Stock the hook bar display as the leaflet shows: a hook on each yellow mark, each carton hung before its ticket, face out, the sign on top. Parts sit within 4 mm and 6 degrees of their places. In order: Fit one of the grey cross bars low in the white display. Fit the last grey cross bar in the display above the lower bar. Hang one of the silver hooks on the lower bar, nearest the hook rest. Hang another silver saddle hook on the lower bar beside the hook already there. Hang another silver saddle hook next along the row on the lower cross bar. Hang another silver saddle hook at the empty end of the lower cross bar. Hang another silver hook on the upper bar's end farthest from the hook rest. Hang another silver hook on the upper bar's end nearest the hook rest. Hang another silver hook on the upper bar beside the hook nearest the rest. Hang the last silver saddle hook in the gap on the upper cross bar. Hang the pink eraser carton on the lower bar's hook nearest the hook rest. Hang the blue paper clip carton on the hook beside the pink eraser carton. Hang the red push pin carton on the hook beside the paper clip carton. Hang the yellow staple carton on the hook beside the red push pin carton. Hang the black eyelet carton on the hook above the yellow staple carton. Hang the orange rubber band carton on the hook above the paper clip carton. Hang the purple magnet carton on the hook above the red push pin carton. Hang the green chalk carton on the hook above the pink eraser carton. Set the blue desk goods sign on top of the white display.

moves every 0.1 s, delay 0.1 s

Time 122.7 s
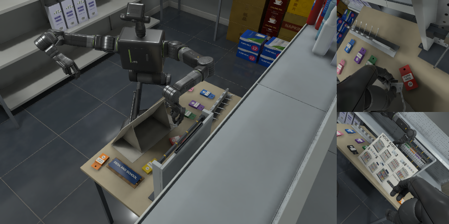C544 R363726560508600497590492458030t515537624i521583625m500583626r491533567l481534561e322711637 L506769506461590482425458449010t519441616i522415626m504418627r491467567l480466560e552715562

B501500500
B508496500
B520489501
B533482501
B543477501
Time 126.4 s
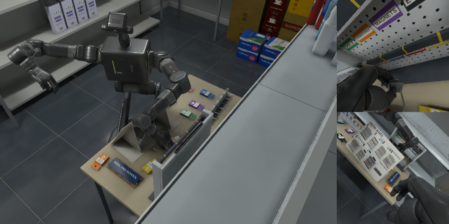C544 R342726529508600497591492459030t515537624i521583625m500583626r491533567l481534561e300711606 L491772463498599511402496518009t519441616i522415626m504418627r491467567l480466560e515713526

L508492498507515490500
L509492499507515490500
L511492500508515490500
L512492500508515490500
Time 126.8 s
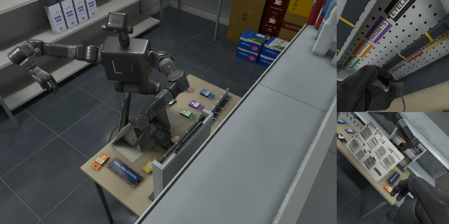C544 R342726529508600497591492459030t515537624i521583625m500583626r491533567l481534561e300711606 L495769462515597519408507539009t519441616i522415626m504418627r491467567l480466560e512711525

L514491500509514490500
L515491501509514489500
L517491501510513489500
L518492502510513489500
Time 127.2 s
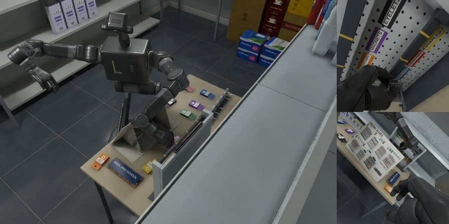C544 R342726529508600497591492459030t515537624i521583625m500583626r491533567l481534561e300711606 L501766462533591526419513558009t519441616i522415626m504418627r491467567l480466560e512708526

L519492501511512489500
L520493502511511489500
L518494501509509490500
L516495501507507492500
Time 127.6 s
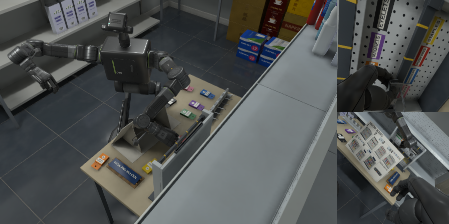C544 R342726529508600497591492459030t515537624i521583625m500583626r491533567l481534561e300711606 L509763463551580532432515572009t519441616i522415626m504418627r491467567l480466560e513707527

L509497501504504495500
L504498501
hold
hold
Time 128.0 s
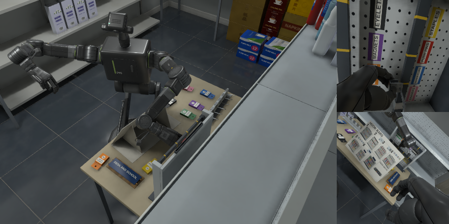C544 R342726529508600497591492459030t515537624i521583625m500583626r491533567l481534561e300711606 L513761463560573533439515578009t519441616i522415626m504418627r491467567l480466560e514706527

L502500501500501500500
L504501501501502500500
L506502500501503499500
L507502500501504499500
L507501500501504499500
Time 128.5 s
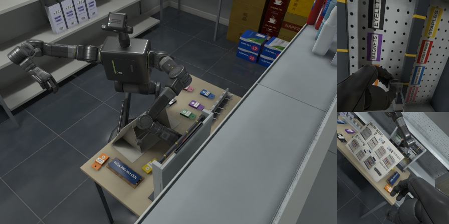C544 R342726529508600497591492459030t515537624i521583625m500583626r491533567l481534561e300711606 L514762463561572532441514579009t519441616i522415626m504418627r491467567l480466560e515706528

L506501500500504499500
L506501500500503499500
L506501500500503499500
L506501499501503499500
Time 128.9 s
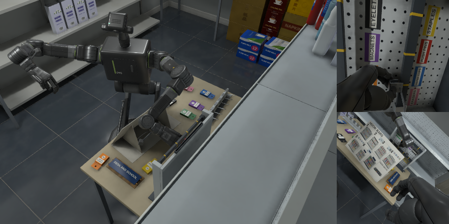C544 R342726529508600497591492459030t515537624i521583625m500583626r491533567l481534561e300711606 L516763462564571530445515582009t519441616i522415626m504418627r491467567l480466560e517706528

L506502499
L505503499
L504504499
L504505499
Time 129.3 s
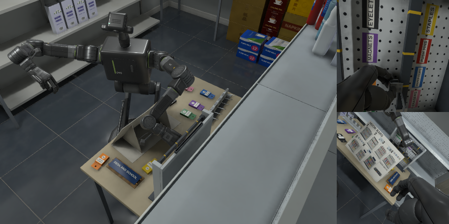C544 R342726529508600497591492459030t515537624i521583625m500583626r491533567l481534561e300711606 L518764462565570529448514584009t519441616i522415626m504418627r491467567l480466560e518706529

L503506500t502498497
L503507500
L503507501t503497497i499508500
L501506501t502494496i499505500m500503499
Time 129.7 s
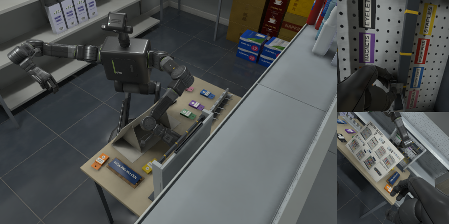C544 R342727529508600497591492459030t515537624i521583625m500583626r491533567l481534561e300711606 L518766461565570529448514584010t520444616i522418626m504420627r491467567l480466560e518707528

L500505502t501493496m500502500
L500505502t500494496i500504500m500501500
L500505501
L500504501
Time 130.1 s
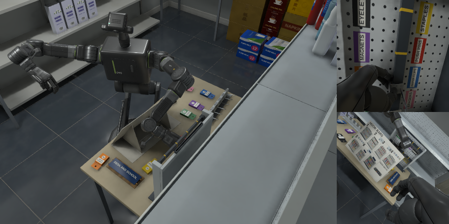C544 R342726529508600497591492459030t515537624i521583625m500583626r491533567l481534561e300711606 L518769462565570529447514584011t520444616i522417626m504420627r491467567l480466560e518708528

L500502501
hold
L501501501500500500500
hold
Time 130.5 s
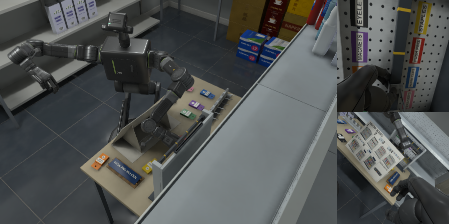C544 R342726529508600497591492459030t515537624i521583625m500583626r491533567l481534561e300711606 L518770462565570529447515584011t519444616i522417626m504420627r491467567l480466560e518709528

hold
L500498501
L500497500
L500498500
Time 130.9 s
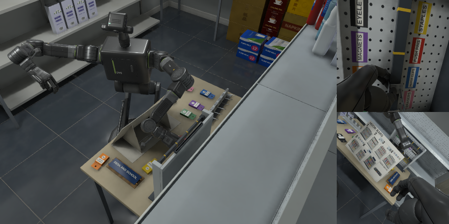C544 R342727529508600497591492459030t515537624i521583625m500583626r491533567l481534561e300711606 L518770462565570529447515584011t519444616i522417626m504420627r491467567l480466560e518709528

L500500500
L500501500
hold
hold
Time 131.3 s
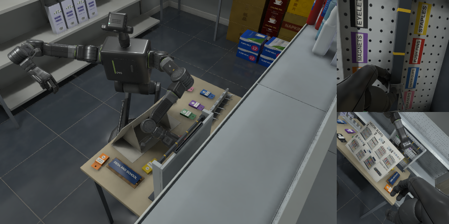C544 R342726529508600497591492459030t515537624i521583625m500583626r491533567l481534561e300711606 L518770461565570529447515584011t519444616i522417626m504420627r491467567l480466560e518709527

hold
Lt497517508i500492500m500491500
Lt496522509i500490500
Lt496523508i500490499m500490500
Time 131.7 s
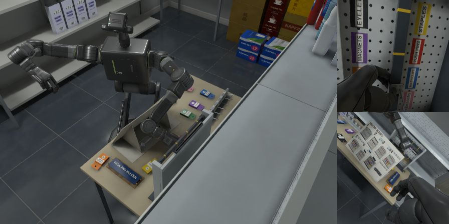C544 R342726529508600497591492459030t515537624i521583625m500583626r491533567l481534561e300711606 L518770461565570529447515584013t519445617i522416627m504418627r491467567l480466560e517709527

Lt499504501i500493499m500496499
Lt501491497i500498499
Lt502487496m500497498
Li500501500
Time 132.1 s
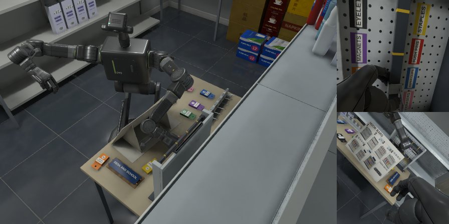C544 R342726529508600497591492459030t515537624i521583625m500583626r491533567l481534561e300711606 L518770461565570529447515584038t516461623i522405626m504411626r491467567l480466560e517709527

Lt501495499
hold
Lm500496501
Li500501500m500497501
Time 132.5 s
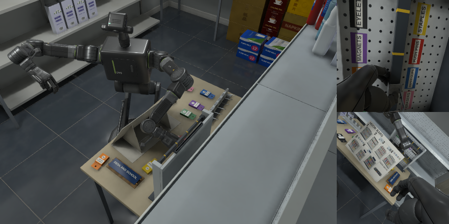C544 R342726529508600497591492459030t515537624i521583625m500583626r491533567l481534561e300711606 L518770461565570529447515584028t517451621i522406626m504411625r491467567l480466560e517709527

Lm500499501
Lm500499501
L501495501m500499501
L499487503
L494481507
L486481513t500499499i499500500m500500499
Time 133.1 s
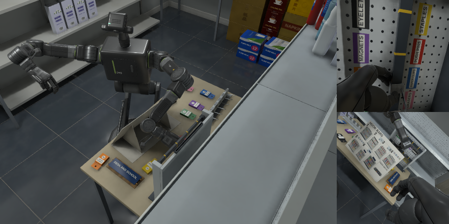C544 R342727529508600497591492459030t515537624i521583625m500583626r491533567l481534561e300711606 L518768461565570529448515584027t517451621i522407626m504411627r491467567l480466560e518708528

L481484517499498503500t500498499i499499500
L480487518497495506500t500497499
L485490515495492510500m500500499
L491493511494489513500
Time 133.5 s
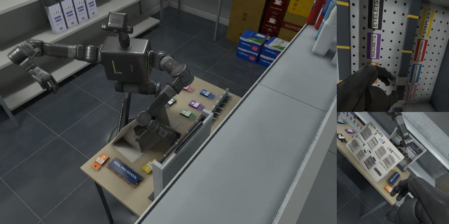C544 R342726529508600497591492459030t515537624i521583625m500583626r491533567l481534561e300711606 L511762467562573529445514582026t517449620i521406626m504411626r491467567l480466560e518704529

L496495508493487514500
L498496506493487514500
L500496506493487513500
L501496506493486513500
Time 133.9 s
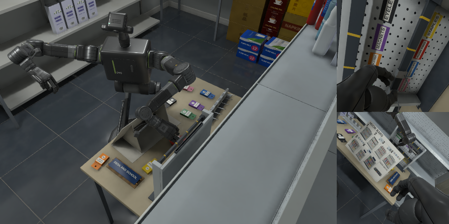C544 R342726529508600497591492459030t515537624i521583625m500583626r491533567l481534561e300711606 L507760470543585530430510571025t517448620i521406626m504411625r491467567l480466560e521703531

L501497506493486513500
L502499505492485512500
L503499505493485511500e511501506
L503499505493485511500e511501506
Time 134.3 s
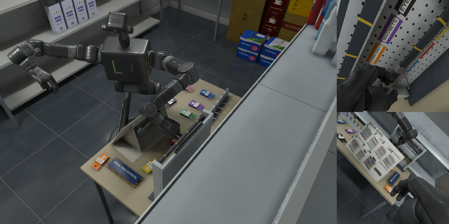C544 R342726529508600497591492459030t515537624i521583625m500583626r491533567l481534561e300711606 L506760472522594527417503555025t517448620i521406626m504411625r491467567l480466560e526704533

L503499504493485511500e511500507
L503500505493484511500
L503501505494483510500
L502500504494483510500
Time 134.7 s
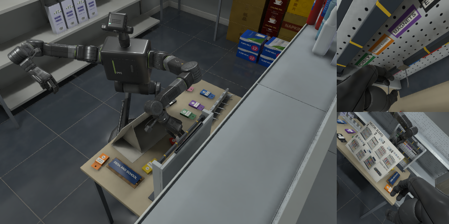C544 R342727529508600497591492459030t515537624i521583625m500583626r491533567l481534561e300711606 L506760473502598520407494537025t517448620i521406626m504411625r491467567l480466560e530705535

L501501504494483510500
L501501505495483509500
L498501506495483508500
L496500506496482508500
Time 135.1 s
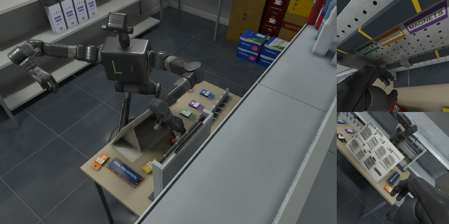C544 R342726529508600497591492459030t515537624i521583625m500583626r491533567l481534561e300711606 L506761474485598511402484515025t517448620i521406626m504411625r491467567l480466560e534706537

L493500507496482508500
L490499508497482509500
L486499510498482509500
L482497511499482509500
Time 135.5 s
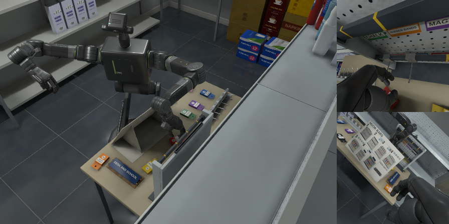C544 R342726529508600497591492459030t515537624i521583625m500583626r491533567l481534561e300711606 L503761476473596500404473492025t517448620i521406626m504411625r491467567l480466560e537708539

L480497511499484507500
L480497510500486506500
L484498508500490505500
hold
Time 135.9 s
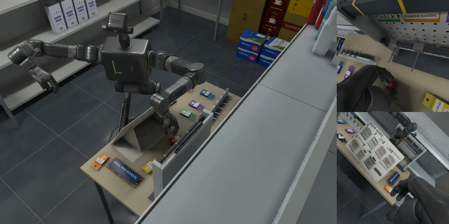C544 R342726529508600497591492459030t515537624i521583625m500583626r491533567l481534561e300711606 L495760480464593491412463471025t517448620i521406626m504411625r491467567l480466560e537708538

hold
hold
B499500500
B492504500
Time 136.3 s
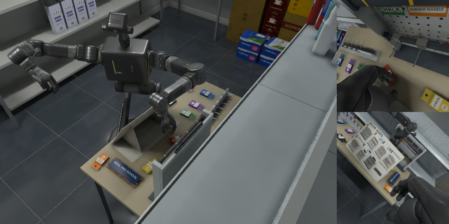C544 R342726529508600497591492459030t515537624i521583625m500583626r491533567l481534561e300711606 L493760481462592490414461467025t517448620i521406626m504411625r491467567l480466560e537709538

B480511500
B467518500
B457523500
B451525500
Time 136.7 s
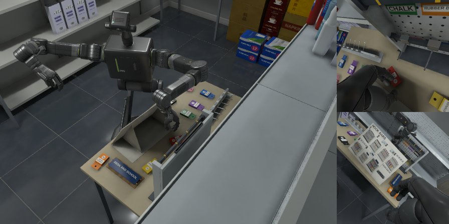C544 R348727538508600497591492459030t515537624i521583625m500583626r491533567l481534561e305711614 L499760490462592490414461467025t517448620i521406626m504411625r491467567l480466560e543709546

B452525500
B456523500
B466518500
B480511500
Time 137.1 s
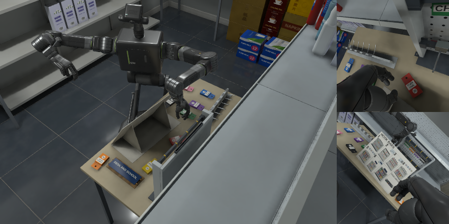C544 R363726558508600496591492459030t515537624i521583625m500583626r491533567l481534561e319711632 L513760509462592490414461468025t517448620i521406626m504411625r491467567l480466560e556709564

hold
hold
hold
hold
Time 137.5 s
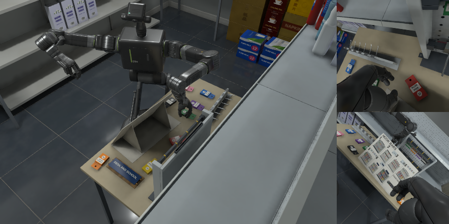C544 R364727559508600497591492459030t515537624i521583625m500583626r491533567l481534561e322711636 L515760511462592490414461468025t517448620i521406626m504411625r491467567l480466560e559709568

hold
hold
hold
hold
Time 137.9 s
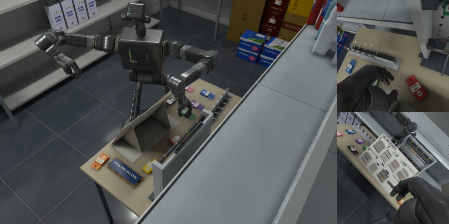C544 R364726560508600496591492459030t515537624i521583625m500583626r491533567l481534561e322711636 L515760511462592490414461468025t517448620i521406626m504411625r491467567l480466560e559709569

hold
L500499501
hold
L502500503500498501500
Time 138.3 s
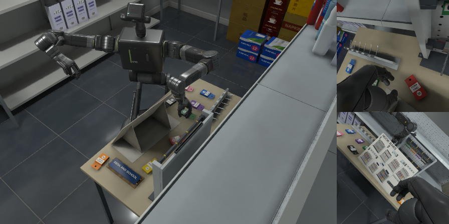C544 R364727559508600497591492459030t515537624i521583625m500583626r491533567l481534561e322711636 L515760511462592490414461467025t517448620i521406626m504411625r491467567l480466560e559709569

L504506508501494502500
L506512514502489503500
L508516519503484504500
L510517521503481505500
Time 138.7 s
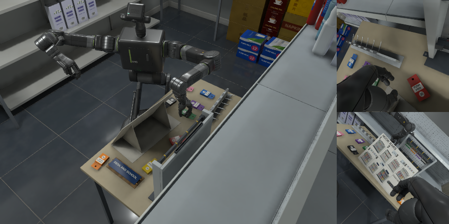C544 R364726559508600497591492459030t515537624i521583625m500583626r491533567l481534561e322711636 L516763514461591488419459458025t517448620i521406626m504411625r491467567l480466560e561710570

L512518522504480506500
L514517522505481506500
L515515520506481505500
L515513519507481505500
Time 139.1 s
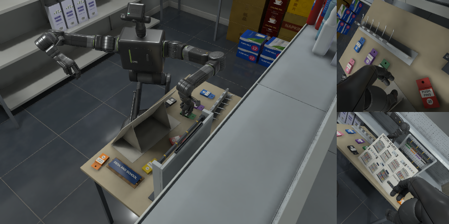C544 R364726560508600497591492459030t515537624i521583625m500583626r491533567l481534561e322711636 L521770522458589482436457436025t517448620i521406626m504411625r491467567l480466560e569715576

L516511518507481505500
L517509518507481506500
L519508517507481506500
L520508515508482506500
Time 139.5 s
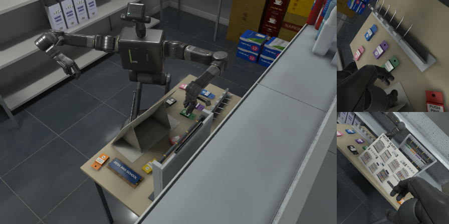C544 R364726559508600497591492459030t515537624i521583625m500583626r491533567l481534561e322711636 L527775529457588479459460418025t517448620i521406626m504411625r491467567l480466560e576719582

L521507513508482506500
L521506513509482506500
L521505512509482506500
L522504512509482506500
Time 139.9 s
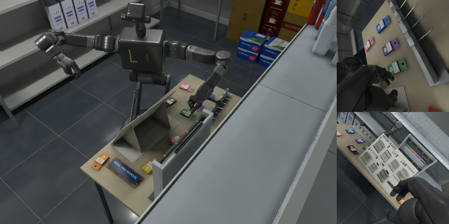C544 R364726560508600497591492459030t515537624i521583625m500583626r491533567l481534561e322711636 L535778534455587478484468407025t517448620i521406626m504411625r491467567l480466560e581723590

L523504511509482506500
L523504510509483506500
L523505509509483506500
L523505509509482506500
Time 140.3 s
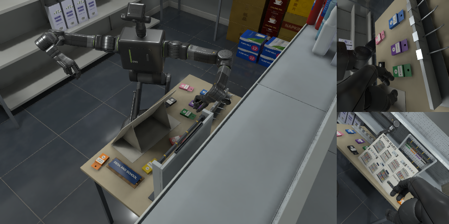C544 R364726560508600497591492459030t515537624i521583625m500583626r491533567l481534561e322711636 L544780538453586478510480403025t517448620i521406626m504411625r491467567l480466560e585726596

L523506509509482506500
L523506508509483506500
L522507508509483506500
L522508508510482506500
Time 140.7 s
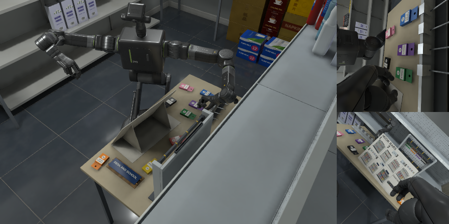C544 R364726560508600497591492459030t515537624i521583625m500583626r491533567l481534561e322711636 L553782541452584477534494406025t517448620i521406626m504411625r491467567l480466560e588729602

L521509508510482506500
L521509508510483506500
L520510508510483505500
L519511508510484505500
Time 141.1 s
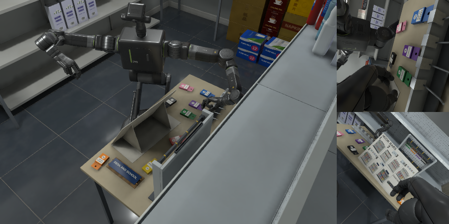C544 R364726560508600497591492459030t515537624i521583625m500583626r491533567l481534561e322711636 L562786544450584477556510418025t517448620i521406626m504411625r491467567l480466560e589731606

L516510507508486504500
L511508505506490503500
L505504503504494501500
hold
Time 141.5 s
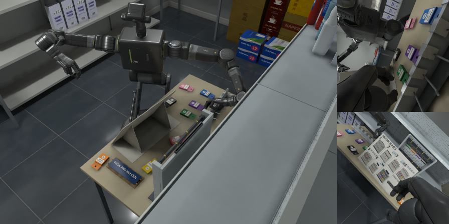C544 R365726560508600497591492459030t515537624i521583625m500583626r491533567l481534561e322711636 L568790547450583477568521430025t517448620i521406626m504411625r491467567l480466560e590732608

L500499500500500500500
hold
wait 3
L499498500
L498498500
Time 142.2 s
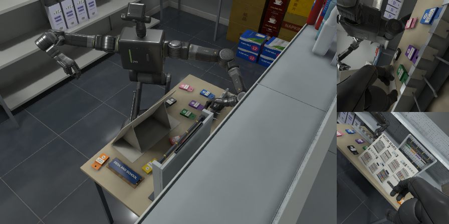C544 R365726560508600497591492459030t515537624i521583625m500583626r491533567l481534561e322711636 L568790547450584477569522431025t517448620i521406626m504411625r491467567l480466560e590732608

hold
hold
L499499500
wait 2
L500505500
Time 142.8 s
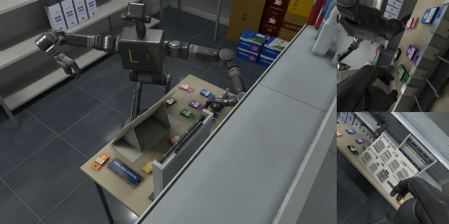C544 R365726560508600497591492459030t515537624i521583625m500583626r491533567l481534561e322711636 L568790547450584477569522431025t517448620i521406626m504411625r491467567l480466560e590732608

L500513501
L501517501
L500516500
L500515500
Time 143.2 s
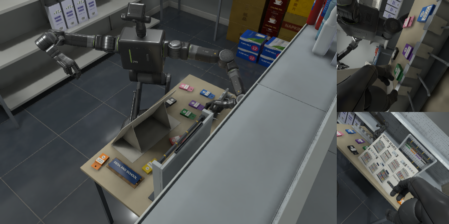C544 R365726560508600497591492459030t515537624i521583625m500583626r491533567l481534561e322711636 L568795547450584477569522431025t517448620i521406626m504411625r491467567l480466560e589733607

L500514500e498499493
L500509501
L500503500
hold
